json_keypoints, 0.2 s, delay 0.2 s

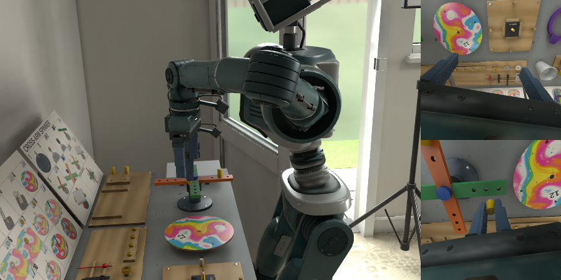R 315 -53 960, 2 0 -100, -17 98 0, 14. L 318 229 1108, 0 0 -100, 27 96 0, 110. Base. Camera 321 1279 1507, -5 -95 -31, -100 7 -3
{"right": {"points": [313.5, -52.9, 1080.5, 318.4, -69.9, 960.5, 312.5, -36.0, 960.4]}, "left": {"points": [318.4, 229.0, 1228.0, 335.6, 291.5, 1107.9, 301.0, 166.2, 1108.1]}, "base": [0.0, 0.0, 0.000]}

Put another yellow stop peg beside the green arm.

{"right": {"points": [297.9, -36.1, 1068.5, 301.2, -45.9, 948.5, 297.6, -25.8, 948.5]}, "left": {"points": [318.4, 228.9, 1228.1, 335.6, 291.4, 1108.0, 301.1, 166.1, 1108.2]}, "base": [-0.1, 0.0, 0.000]}
